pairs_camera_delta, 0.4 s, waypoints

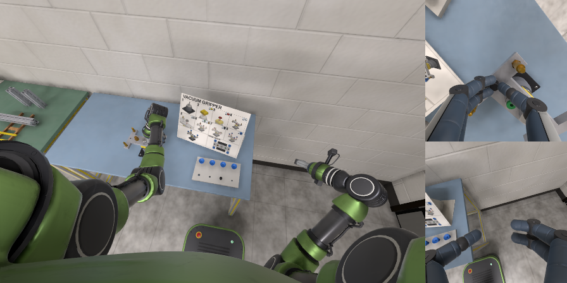R 397 95 688, 23 -6 97, 93 32 -20, 44, tips 0 -31 129, 12 30 131, -12 30 131. L -308 5 980, 4 50 86, -89 42 -20, 4, tips 0 11 145, 12 -9 147, -12 -11 146. Base. Camera 969, 0 -52 -85

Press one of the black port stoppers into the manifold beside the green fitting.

R: position x=+0 y=+0 z=+0 grip=-1 thumb thumb_x=+0 thumb_y=+0 thumb_z=+0 index index_x=+0 index_y=+0 index_z=+0 middle middle_x=+0 middle_y=+0 middle_z=+0 | L: position x=+0 y=+0 z=+5 rotation rx=-0.1 ry=-0.3 rz=-0.4 grip=-4 thumb thumb_x=+0 thumb_y=-14 thumb_z=-7 index index_x=+0 index_y=+12 index_z=-5 middle middle_x=+0 middle_y=+13 middle_z=-6 | base forward=+0 left=+0 turn_left=+0.0
